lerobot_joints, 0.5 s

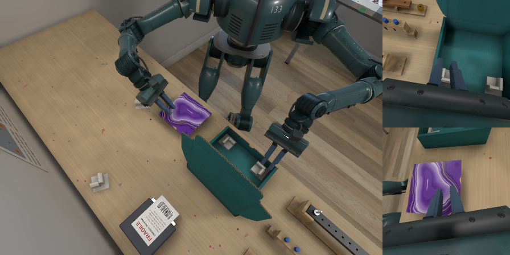R joints 48 55 -35 97 -78 81 -43, 488 -221 89, 13 67 -73, 96 -26 -7, 16. L joints 85 42 -82 97 -118 61 26, 612 141 113, 63 -24 -74, -50 -85 -16, 16. Torso joints 284. Base. Camera 877 -74 710, -47 -7 -88, -25 97 5
{"right_j1.pos": 48.1, "right_j2.pos": 54.8, "right_j3.pos": -35.2, "right_j4.pos": 97.4, "right_j5.pos": -78.4, "right_j6.pos": 81.3, "right_j7.pos": -42.6, "right_grip.pos": 15, "left_j1.pos": 85.4, "left_j2.pos": 42.2, "left_j3.pos": -82.3, "left_j4.pos": 97.2, "left_j5.pos": -118.3, "left_j6.pos": 60.7, "left_j7.pos": 26.2, "left_grip.pos": 15, "t1.pos": 283.7, "forward.pos": 0.0, "left.pos": 0.0, "turn_left.pos": 0.0}

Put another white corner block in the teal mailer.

{"right_j1.pos": 44.1, "right_j2.pos": 65.1, "right_j3.pos": -30.0, "right_j4.pos": 80.5, "right_j5.pos": -68.5, "right_j6.pos": 95.0, "right_j7.pos": -74.3, "right_grip.pos": 15, "left_j1.pos": 85.4, "left_j2.pos": 42.2, "left_j3.pos": -82.3, "left_j4.pos": 97.2, "left_j5.pos": -118.3, "left_j6.pos": 60.7, "left_j7.pos": 26.2, "left_grip.pos": 15, "t1.pos": 283.7, "forward.pos": 0.0, "left.pos": 0.0, "turn_left.pos": 0.0}
